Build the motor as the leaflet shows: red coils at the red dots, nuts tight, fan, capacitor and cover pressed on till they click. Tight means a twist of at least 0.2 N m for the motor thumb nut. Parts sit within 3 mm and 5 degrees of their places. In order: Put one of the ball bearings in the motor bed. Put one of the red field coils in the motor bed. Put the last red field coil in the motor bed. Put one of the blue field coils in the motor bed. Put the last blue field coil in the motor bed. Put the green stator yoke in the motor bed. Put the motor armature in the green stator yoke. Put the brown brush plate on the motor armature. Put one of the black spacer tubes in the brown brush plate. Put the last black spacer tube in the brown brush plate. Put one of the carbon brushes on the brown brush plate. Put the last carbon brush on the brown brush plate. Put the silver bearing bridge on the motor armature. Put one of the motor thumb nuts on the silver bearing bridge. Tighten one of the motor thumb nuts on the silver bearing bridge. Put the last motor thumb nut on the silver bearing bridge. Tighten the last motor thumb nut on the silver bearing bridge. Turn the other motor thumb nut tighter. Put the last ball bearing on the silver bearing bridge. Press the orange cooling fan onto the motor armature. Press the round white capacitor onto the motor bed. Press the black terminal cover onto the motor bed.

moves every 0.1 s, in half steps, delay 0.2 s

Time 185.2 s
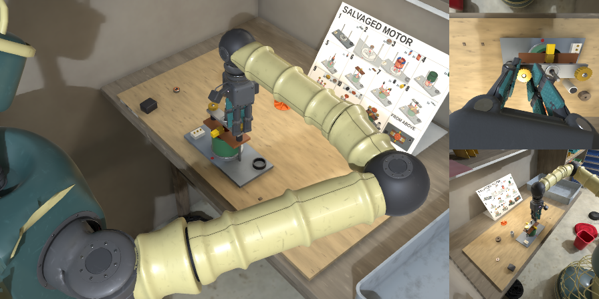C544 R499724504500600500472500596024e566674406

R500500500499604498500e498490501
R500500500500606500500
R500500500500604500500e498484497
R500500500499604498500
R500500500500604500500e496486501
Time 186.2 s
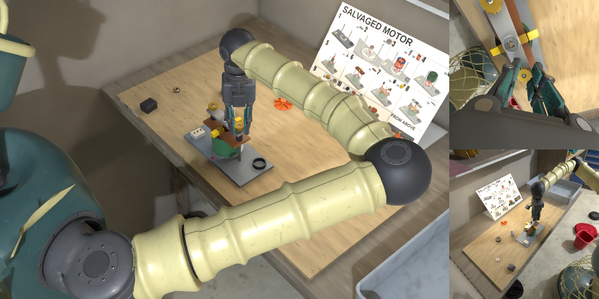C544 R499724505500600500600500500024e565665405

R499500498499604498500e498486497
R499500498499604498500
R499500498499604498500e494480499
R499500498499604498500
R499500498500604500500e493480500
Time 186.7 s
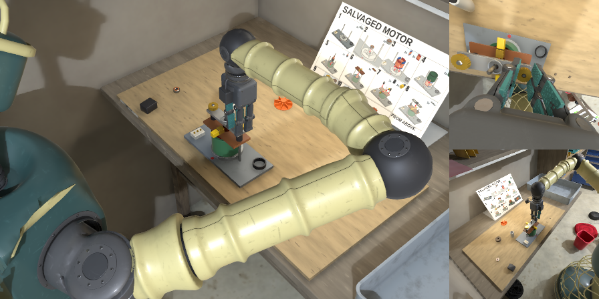C544 R499724505500600500548500412024e564660404

R499500498499604498500e496484501
R499500498499598498500
R499500498500584500500e493482500
R499500498500560500500
R500500500500528500500
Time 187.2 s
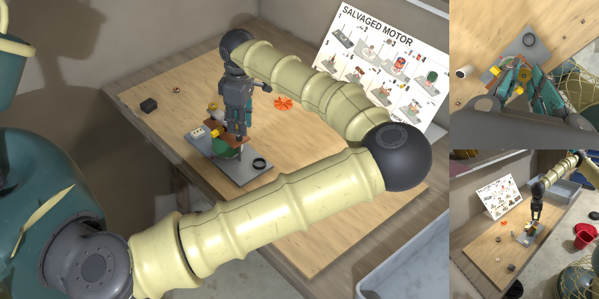C544 R499724504500600500457500410024e562655403

hold
hold
R500500500500500500514
R500500500500500500512
hold
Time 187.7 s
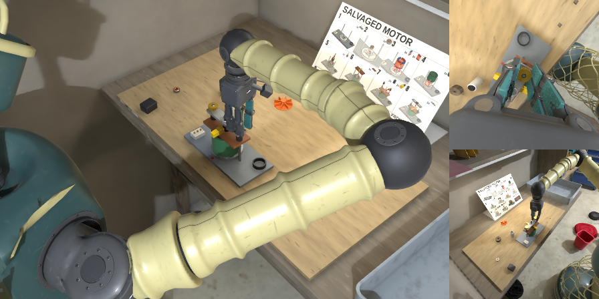C544 R499724504500600500440500420024e561653403

R497500499
R497500499499494498500
R498500501499466498500e502508503
R498498501500436500500
R500500500501414502500e507522500
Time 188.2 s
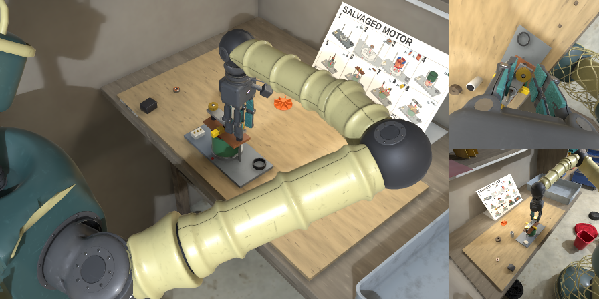C544 R499724504500600500444500417036e561653403

R500498500500402500500e508524502
R500500500500396500500
R498500501500394500500e505522504
R498498501500394500500
R498500501498394501500e507522503
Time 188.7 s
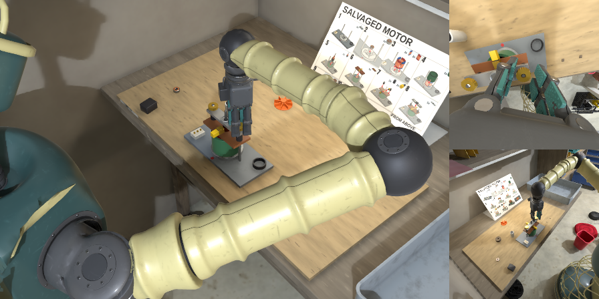C544 R499724504500600500526500403036e563658404

R500498500498394501500
R500500500500396500500e506522501
R498498501500396500500
R497500499500394500500e503520505
R497500499500394500500
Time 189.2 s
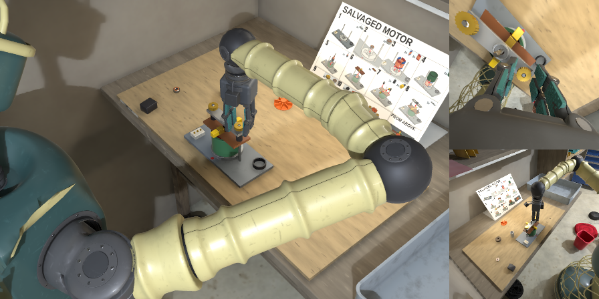C544 R499724504500600500595500469036e564663404

R500500500500396500500e504520502
R500498500500396500500
R500500500500394500500e504520502
R498498501500394500500
R498500501500396500500e504518502
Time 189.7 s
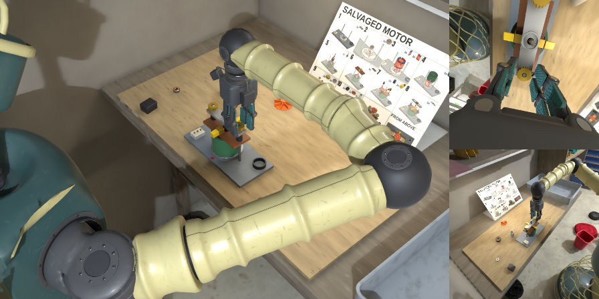C544 R499724504500600500578500562036e565668405

R500500500500394500500
R499500498500394500500e503516501
R499498498500396500500e502520503
R498500501498396501500
R499498503500394500500e501512504
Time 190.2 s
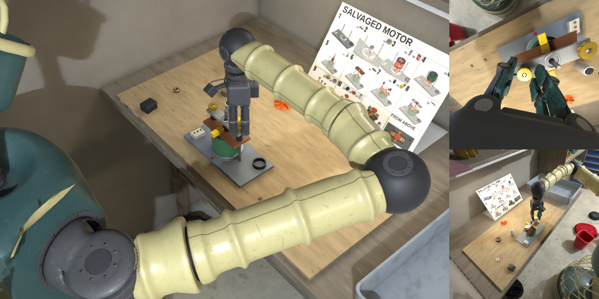C544 R499724504500600500491500600036e566672405

R498500501500396500500e502518503
R499500498500398500500
R500498500500400500500e503516501
R498498501500400500500
R498500501500404500500e501514504
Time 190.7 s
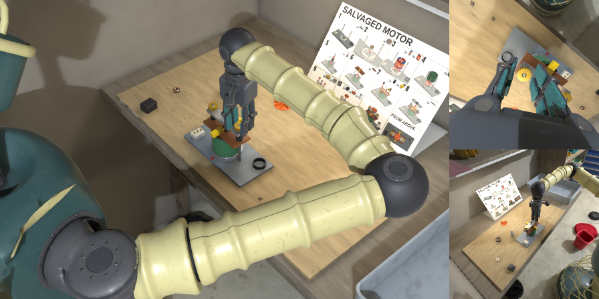C544 R499724504500600500418500557036e567676406

R499500498500414500500
R499500498498442501500
R500498500500474500500
Re499508503
hold
